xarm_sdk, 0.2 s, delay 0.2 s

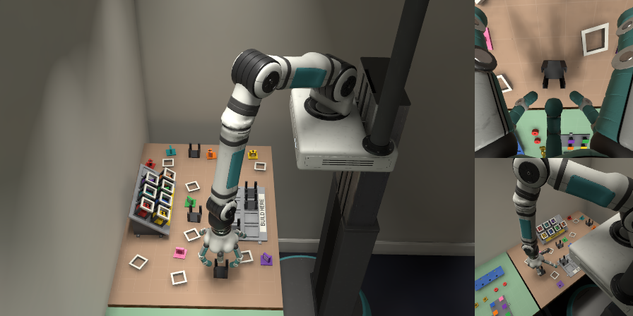R 382 298 927, 0 0 -100, -56 83 0, 101, tips 0 -119 127, 111 -36 129, 22 29 147, 12 -17 93, -35 -12 146. Base. Camera 361 1300 2219, -1 -76 -65, -100 0 3
arm.set_servo_cartesian([381.7, 297.9, 926.7, -179.8, 0.0, -146.3])
arm.set_gripper_position(544)
arm.move_thumb(0.0, -118.5, 127.5)
arm.move_index(111.3, -36.1, 129.5)
arm.move_middle(21.9, 29.3, 146.8)
arm.move_ring(12.1, -16.7, 92.8)
arm.move_little(-35.2, -11.9, 146.3)
base.move(0.0, 0.0, 0.0)

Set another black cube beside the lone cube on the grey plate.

arm.set_servo_cartesian([381.2, 298.1, 918.8, -179.9, 0.1, -146.2])
arm.move_thumb(0.0, -118.9, 127.4)
arm.move_index(111.3, -36.0, 129.4)
arm.move_middle(22.1, 29.8, 147.3)
arm.move_ring(12.0, -16.7, 92.8)
arm.move_little(-35.7, -12.0, 147.2)
base.move(-0.1, 0.0, 0.0)
